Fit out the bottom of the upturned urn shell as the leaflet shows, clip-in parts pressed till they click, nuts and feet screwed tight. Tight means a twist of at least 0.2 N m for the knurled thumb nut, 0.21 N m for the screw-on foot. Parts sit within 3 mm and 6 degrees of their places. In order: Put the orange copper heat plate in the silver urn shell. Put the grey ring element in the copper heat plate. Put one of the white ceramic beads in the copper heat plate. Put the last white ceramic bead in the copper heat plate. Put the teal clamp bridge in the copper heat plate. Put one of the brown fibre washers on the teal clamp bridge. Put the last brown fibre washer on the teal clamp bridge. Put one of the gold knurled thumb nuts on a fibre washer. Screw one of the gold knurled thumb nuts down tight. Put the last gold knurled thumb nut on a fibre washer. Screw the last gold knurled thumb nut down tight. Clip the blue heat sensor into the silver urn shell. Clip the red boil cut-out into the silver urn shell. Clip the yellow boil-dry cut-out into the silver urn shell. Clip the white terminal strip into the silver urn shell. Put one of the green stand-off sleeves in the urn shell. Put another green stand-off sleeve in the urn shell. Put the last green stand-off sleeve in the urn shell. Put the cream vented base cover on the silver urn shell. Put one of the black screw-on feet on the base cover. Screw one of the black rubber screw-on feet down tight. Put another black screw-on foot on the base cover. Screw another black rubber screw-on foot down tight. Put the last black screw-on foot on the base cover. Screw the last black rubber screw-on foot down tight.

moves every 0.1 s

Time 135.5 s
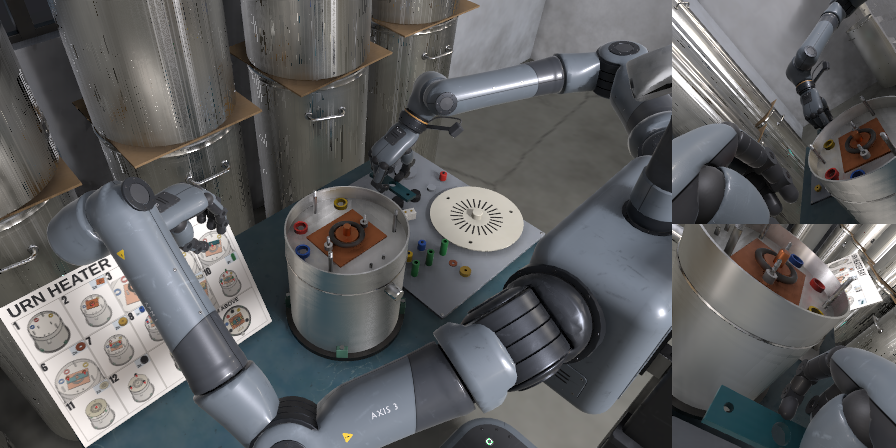C545 R531703481500600500413500451012t517526608i526565609m506545563r487542557e639638490 L452660400519594529450535420020t517471623i525435625m506435624r486434621e488667321

R498471495500519500500
R497473493500519500500
R496476491500519500500
R495478490499519500500
R494481488499519500500
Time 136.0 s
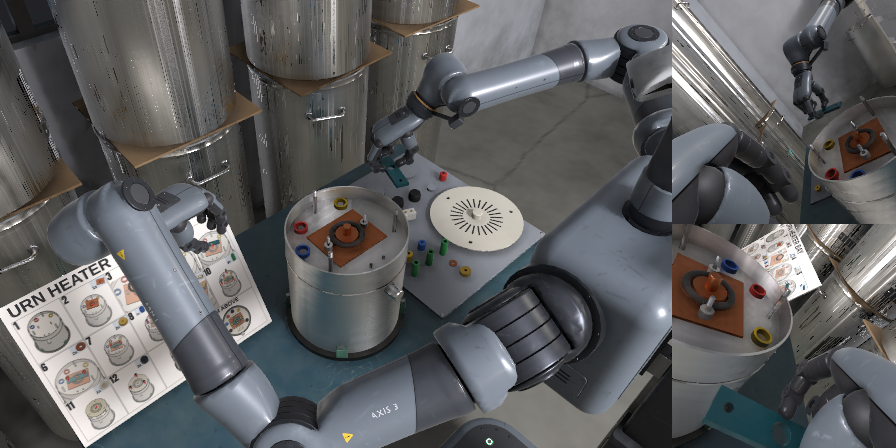C545 R529688477500600500401500485012t517526608i526565609m506545563r487542557e642630489 L452660400518594529450535420020t517471623i525435625m506435624r486434621e488667321

R493483486500519500500
R492486484500519500500
R492488483500519500500e487494500
R491491481500519500500
R490493478500519500500
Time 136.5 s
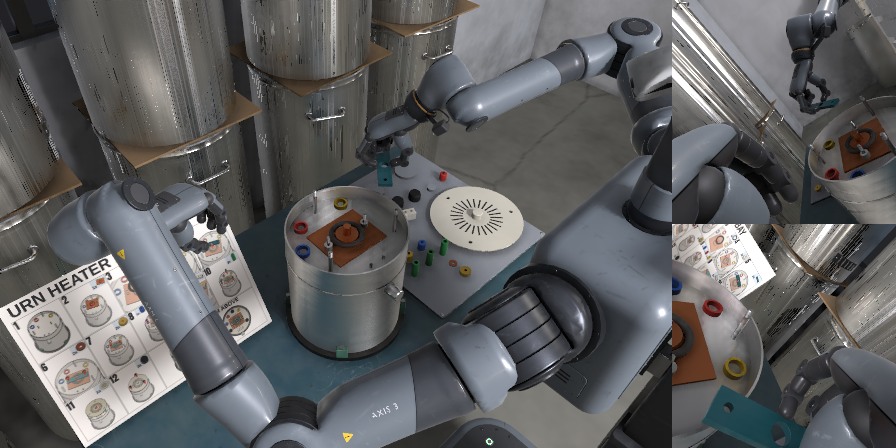C545 R524681468500600500402500521012t517526608i526565609m506545563r487542557e637628489 L452660400518594529450535420020t517471623i525435625m506435624r486434621e488666321

R489496477500519500500
R488498475501519500500
R487500474501519500500
R486501473500519500500
R486502472500519500500e459496490
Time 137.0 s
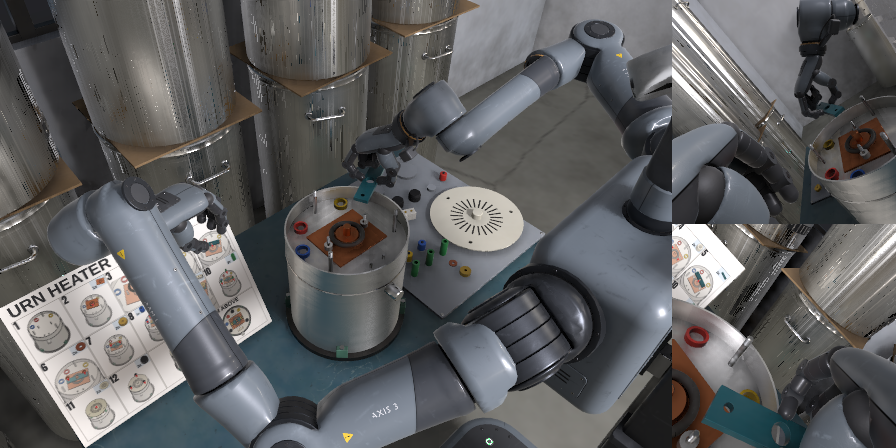C545 R518680454500600500417500555012t517526608i526565609m506545563r487542557e618628488 L452660400518594529450535420020t517471623i525435625m506435624r486434621e488666321

R486502472500519500500e457496486
R486502472500519500500
R487502472500518500500
R488503474501518500500
R488504477501517500500
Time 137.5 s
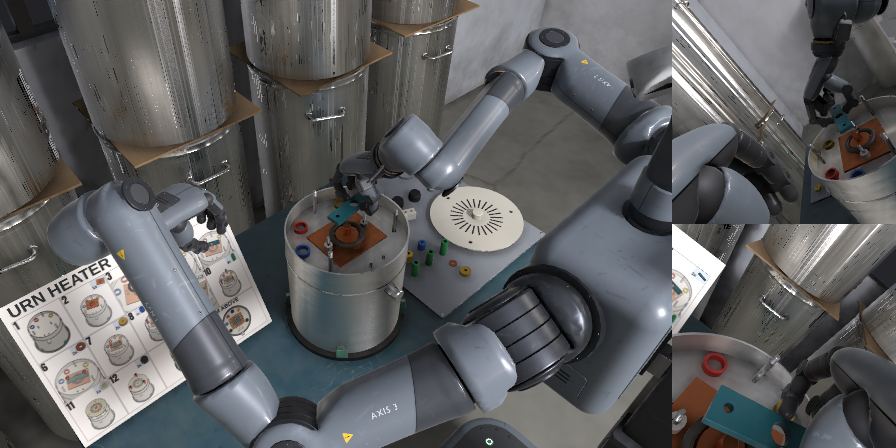C545 R510681439500600500441500581012t517526608i526565609m506545563r487542557e595628479 L452660400518594529450535420020t517471623i525435625m506435624r486434621e488666321

R492509483500512500500
R496512491500505500500
R499509497
hold
hold
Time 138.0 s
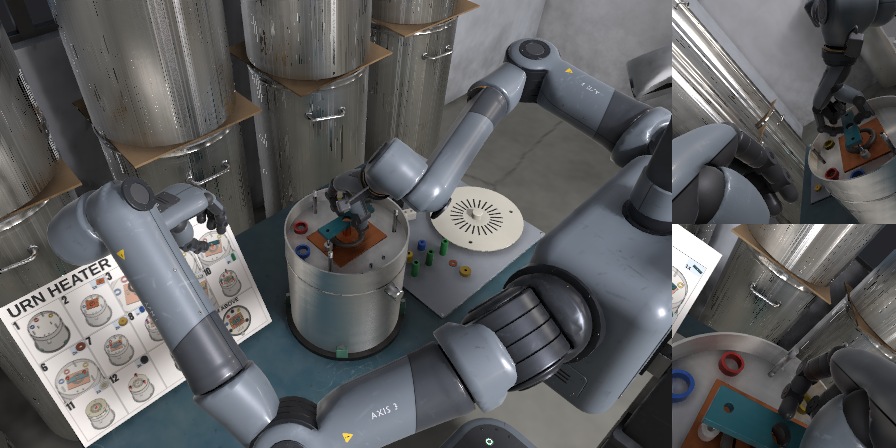C545 R507686434500600500451500587012t517526608i526565609m506545563r487542557e588630474 L452660400518594529450535420020t517471623i525435625m506435624r486434621e488666321

hold
R500500500
R500502501500498501500
R501503501501497503500
R501504501501497503500
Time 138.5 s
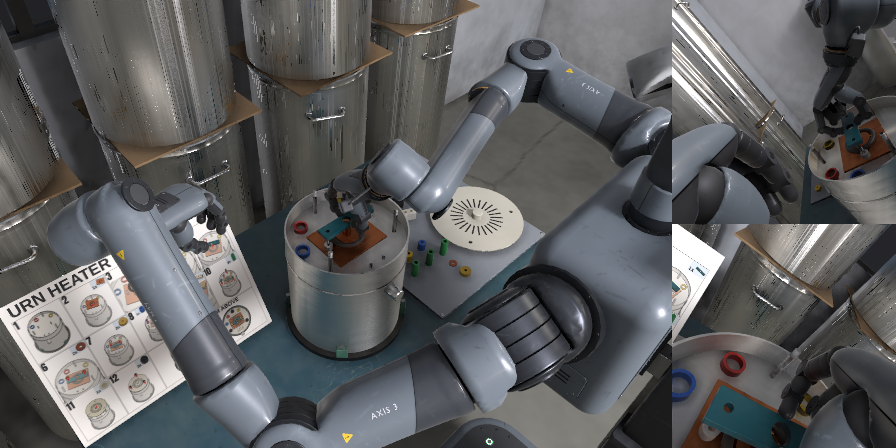C545 R507686434498600501449498586012t517526608i526565609m506545563r487542557e589631475 L452660400518594529450535420020t517471623i525435625m506435624r486434621e488667321

R501505501500499501500
R501506500
R500505500e500499500
R500505500
R500505500
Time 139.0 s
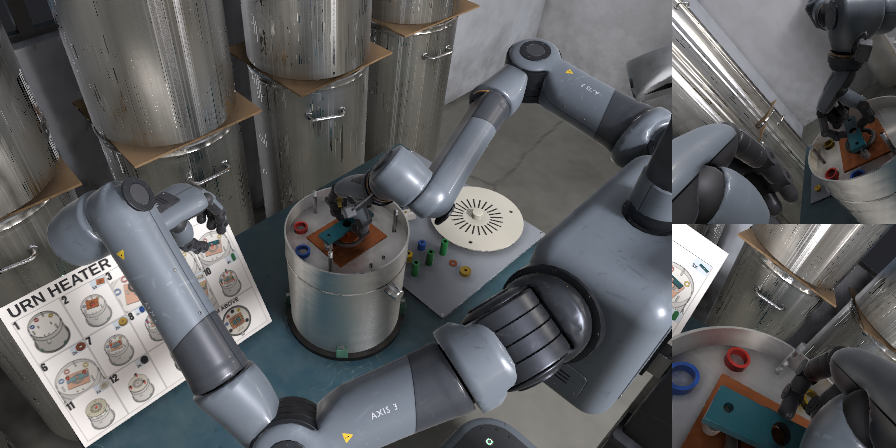C545 R507689435497600501448498585012t517526608i526565609m506545563r487542557e590631475 L452660400518594529450535420020t517471623i525435625m506435624r486434621e488667321

R500506500
R500505500
R500505500
R500505500
R500505500
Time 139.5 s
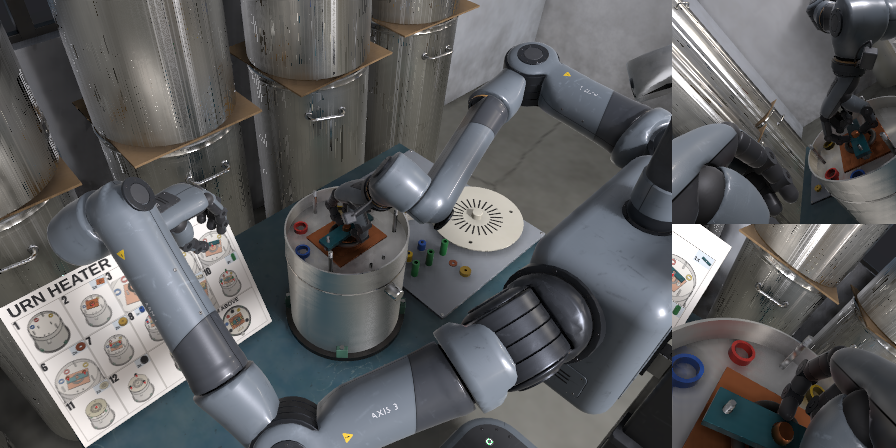C545 R507692435497600501448498585012t517526608i526565609m506545563r487542557e589633475 L452660400518594529450535420020t517471623i525435625m506435624r486434621e488667321

R500504500
R500500500
hold
R500500500
hold
